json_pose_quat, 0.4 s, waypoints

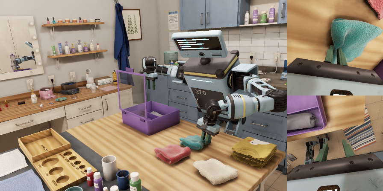R 307 -376 189, -1 0 -100, 0 -100 0, 45. L 507 261 22, 2 -23 -97, 3 -97 23, 13. Base. Camera 1442 921 619, -61 -75 -27, -76 64 -7
{"right": {"position": [0.307, -0.376, 0.189], "rotation": [0.002, 1.000, -0.002, -0.005], "gripper": 0.045}, "left": {"position": [0.507, 0.261, 0.022], "rotation": [0.113, 0.993, 0.018, 0.008], "gripper": 0.013}, "base": [0.000, 0.000, 0.000]}

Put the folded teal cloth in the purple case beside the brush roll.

{"left": {"position": [0.507, 0.262, 0.024], "rotation": [0.109, 0.994, 0.019, 0.007], "gripper": 0.006}}
